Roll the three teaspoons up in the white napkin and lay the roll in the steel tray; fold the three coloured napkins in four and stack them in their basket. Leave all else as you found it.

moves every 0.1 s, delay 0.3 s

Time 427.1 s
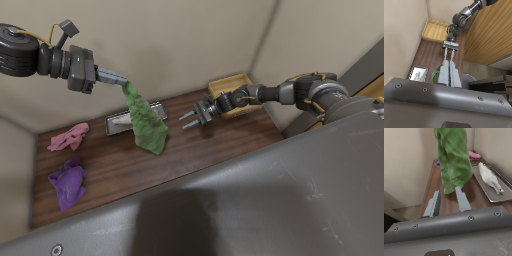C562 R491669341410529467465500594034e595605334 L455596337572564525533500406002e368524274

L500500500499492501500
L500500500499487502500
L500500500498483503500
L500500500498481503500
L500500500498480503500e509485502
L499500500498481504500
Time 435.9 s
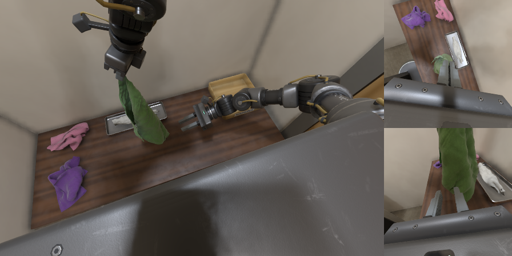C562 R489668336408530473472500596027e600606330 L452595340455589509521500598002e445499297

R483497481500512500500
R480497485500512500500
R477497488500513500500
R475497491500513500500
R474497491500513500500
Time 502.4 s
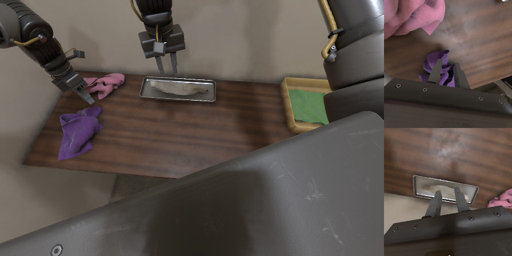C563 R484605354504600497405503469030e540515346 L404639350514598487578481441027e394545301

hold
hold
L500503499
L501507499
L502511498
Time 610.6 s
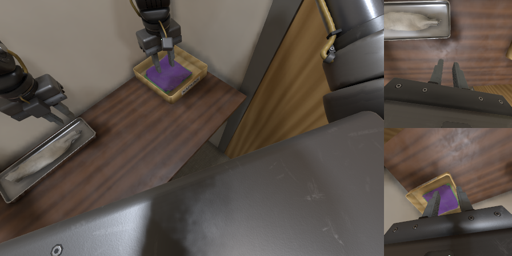C562 R481604356500600501412500452038e539516347 L412608309504600503588495547022e367517268

R496498483500520500500 L485500486499518502500
R495499484499520500500 L486500487500517501500
R495499484500519500500 L486501488500518501500
R495499484500519500500e495497497 L485502489500518501500
R495499484500518500500e494491494 L486502490499517502500
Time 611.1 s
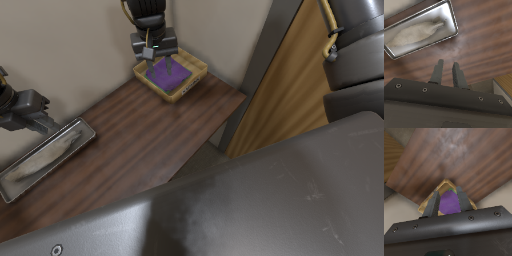C562 R479603348500600501402500482038e537514346 L405608303502600501598498520022e362517261

R496499488500516500500e494493495 L489501492499514501500
R497500491500512500500e496498498 L493500495500511501500
R498500496 L496500498
hold
L500500500
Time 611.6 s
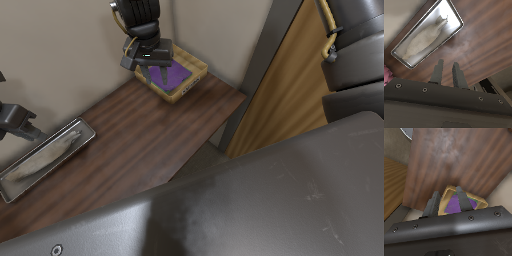C562 R476602341500600501401500513038e534512344 L398609298501600500600499491022e359518255

hold
hold
B500500503
R501500500500501500500 B500500514
B500500529
R498500499500500500500 L499500499 B500500545
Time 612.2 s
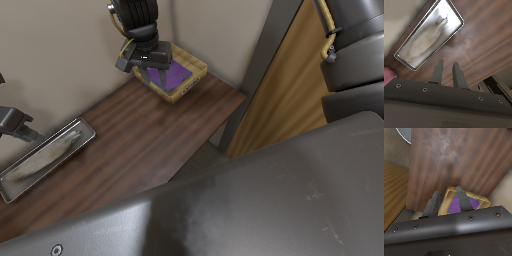C562 R476603340500600500401500516038e534512344 L398609297500600500599500488022e359518255

L498500498 B500500558
B500500567
R499499499 L499500498 B500500573
R500499499 B500500575
B500500575
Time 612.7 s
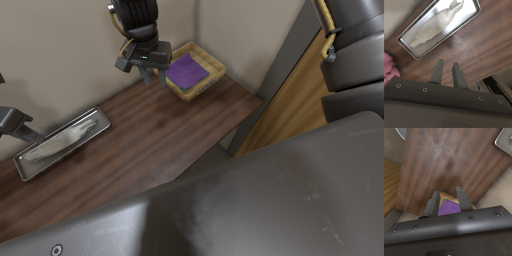C562 R476603340500600500401500516038e534513344 L398609297500600500599500488022e359518255

B500500570
B500500561
B500500551
B500500538
R502500501 L502499501 B500500523
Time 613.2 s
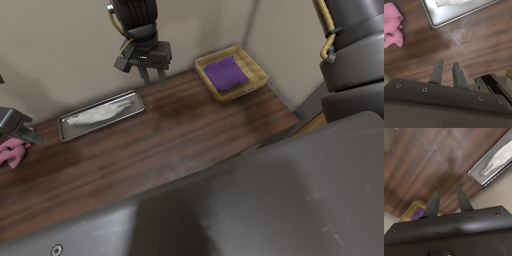C562 R476602340500600500401500516038e534513344 L398609297501600501599500488022e359519255

hold
R503500501 L502500502
hold
R501500500
hold
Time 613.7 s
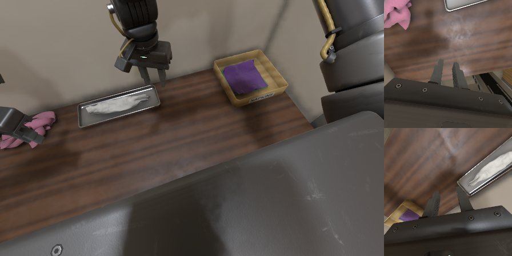C562 R476602340500600500401500516038e534512344 L398609297500600501599500488022e359518255

hold
L493501501500502500500
L485503504500504500500
L474506506500506500500
L467509508500508500500
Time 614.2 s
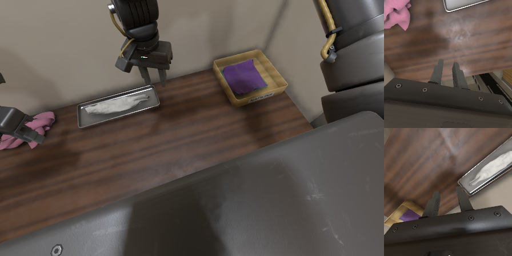C562 R476602340500600500401500516038e534513344 L397609297500600501599500488022e359519255

L464513508500509500500
L465515508500509500500
L467516508500509501500
L468517508500510501500
L467519508501510501500e497509499
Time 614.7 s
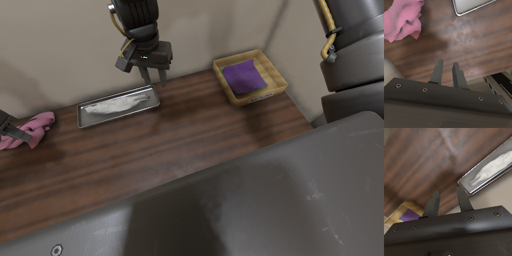C562 R476602340500600500401500516038e534513344 L381614301501600500597499474022e355524250

L468520507501510500500
L470522507500510500500
L472524507500510500500e497521505
L474527506500510501500e497523505
L477528505500509501500e497523504
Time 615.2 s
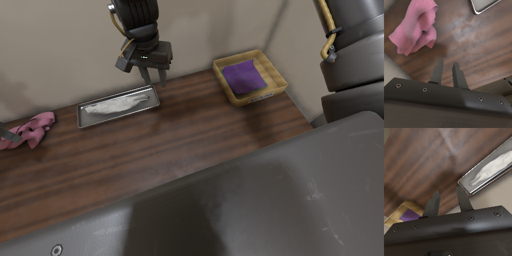C562 R476602340500600500401500516038e534513344 L365625305501600500591499458022e353530251

L482524504501508501500e498521504
L487518503501506500500
L494509502
L498503501
hold
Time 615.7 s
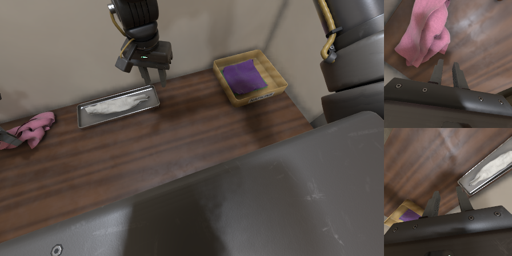C562 R476603340500600500401500516038e534513344 L354637308500600500583500445022e352541253

hold
hold
L502502499500502500500
L503506499500503500500
L504510499500505501500
L504512499500507501500
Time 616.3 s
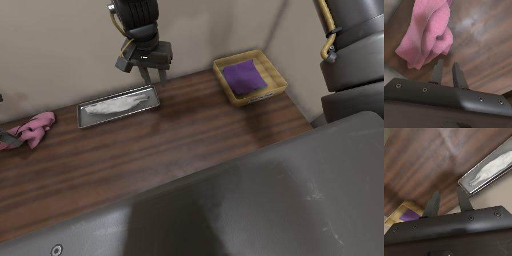C562 R476603340500600500401500516038e534513344 L353638308500600500583500444022e352541253

L504514499500508500500
L503515499500508500500e500511502
L501515500500506500500e500514502
L499515500e500513502
L498514501500501500500e501512503
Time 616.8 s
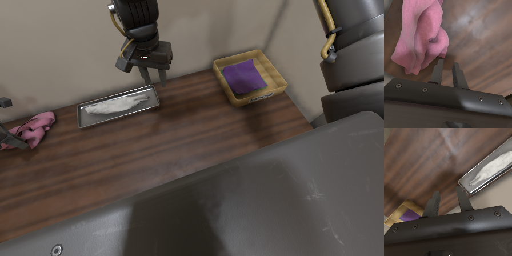C562 R476602340500600500401500516038e534512344 L355644307500600500575500434022e352545254

L498513503e500509504
L495510505
L492505508
L492503507
L494501507
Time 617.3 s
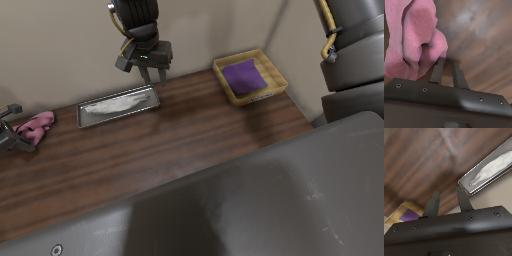C562 R476602340500600500401500516038e534512344 L354651308500600500573500432022e353550256

L497500503
hold
hold
hold
L498500501
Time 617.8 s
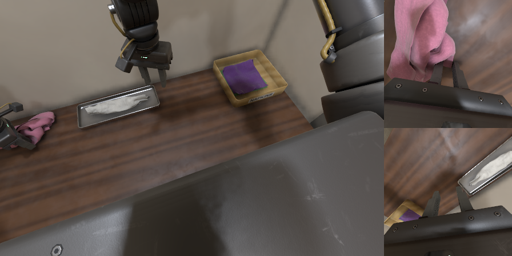C562 R476603340500600500401500516038e534513344 L351652311500600500573500432022e354551258

L496501502
L497504502
L498505501
L500504501
L500501500
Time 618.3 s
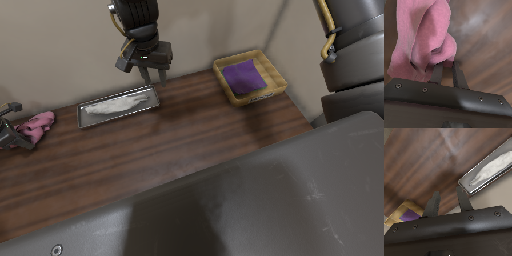C562 R476603340500600500401500516038e534513344 L350653311500600500573500432022e354552259

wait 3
L500500500
L500502500
L500503500
L500503500
L500504500
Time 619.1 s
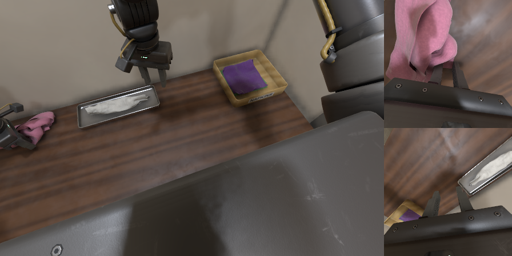C562 R476603340500600500401500516038e534513344 L350654312500600500573500432022e354552259

hold
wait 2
L500504500500501499497
L500503500
hold
L500503499499500500497
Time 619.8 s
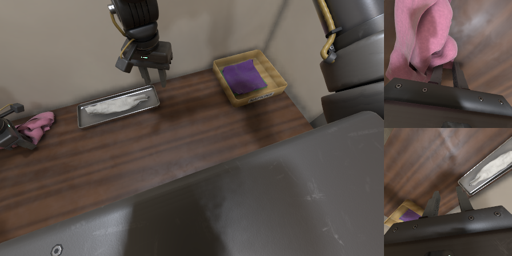C562 R476603340500600500401500516038e534513344 L350654312499600500573501432022e354553259

L501504499
L501504499499500500497
L501503499
L500503499499500499497
L500504499
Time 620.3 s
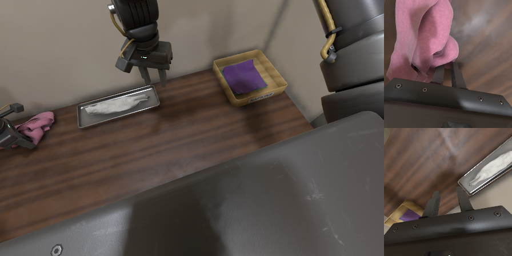C562 R476603340500600500401500516038e534513344 L350654312499600501573501431014e354553259

L500504499499500500497
hold
L501503499500500500497
hold
L500504499
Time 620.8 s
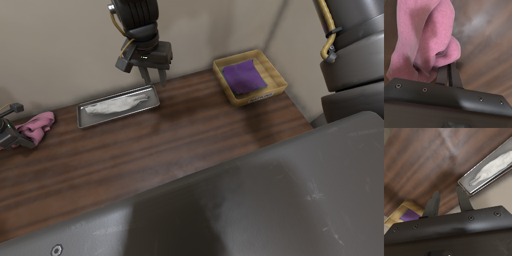C562 R476603340500600500401500516038e534513344 L350654312499600500573501432006e354553260

hold
hold
hold
hold
hold
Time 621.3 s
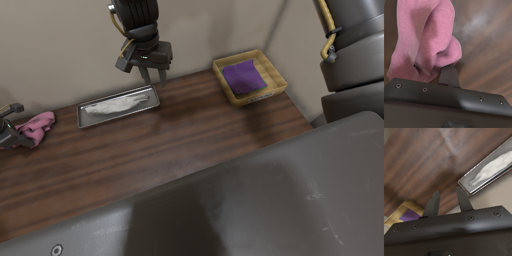C562 R476603340500600500401500516038e534513344 L350654312499600501573501432000e354553259

hold
L500503499
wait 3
L501503497
L502503495
L502503492
L503503489
L504503487
L504503487
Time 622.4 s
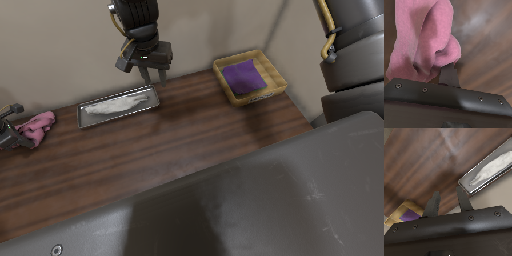C562 R476603340500600500401500516038e534513344 L351654311499600501573501432000e353553258

L504503487
L504503486
L505503486
L504503486
L504503488
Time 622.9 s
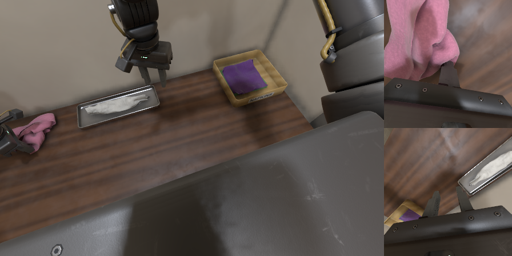C562 R476603340500600500401500516038e534513344 L352654305499600501573501432000e351552253

L503503490
L502503492
hold
hold
hold
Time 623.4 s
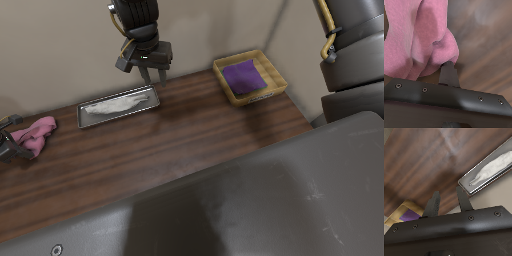C562 R476603340500600500401500516038e534513344 L354654300499600501573501432000e349552248

L500498499
L500495498
L500491499499502500500
L500487500499504500500
L501487501500508500500
L501489500500512499500
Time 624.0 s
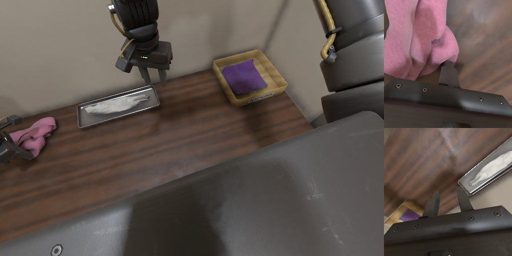C562 R476603340500600500401500516038e534513344 L354653300500600500572500431000e350551248

L500492500499515499500
R500500500 L499492500499515500500
L499494501500515500500
L500494501500515500500
L500495501500515500500
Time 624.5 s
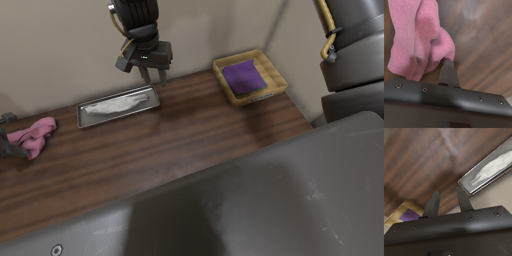C562 R476603340500600500401500516038e534513344 L354648300500600499559499419000e349548248

L500496501500515500500
L500498501500512500500
L500499501499509500500
L500500501
hold
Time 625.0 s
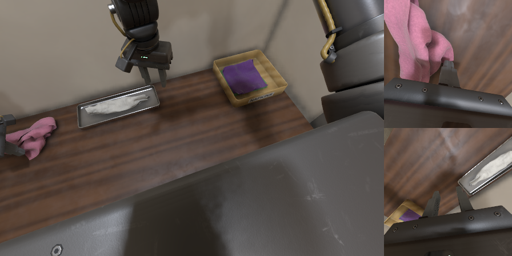C562 R476603340500600500401500516038e534513344 L354645300500600500535499407000e350546248

hold
hold
L501501499502502500514
L501501498503504500500
L502503497505506501500
L502504497506508501500
